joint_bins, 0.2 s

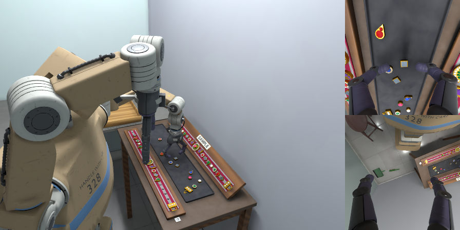R joints 170 1 -146 76 51 99 174, 280 -99 540, 0 0 -100, 0 100 0, 126, tips 0 -74 146, 0 74 147. L joints 88 68 -112 87 -65 0 -38, 337 510 27, 0 -1 -100, 84 55 -1, 53, tips 0 35 132, 0 -34 134. Torso joints 522. Base. Camera 357 -689 947, -3 87 -49, 100 4 2

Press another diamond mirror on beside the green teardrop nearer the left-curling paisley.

128 128 128 128 128 128 128 255 128 128 128 128 128 128 124 124 128 124 132 128 128 107 128 128 128 128 128 128 128 128 128 128
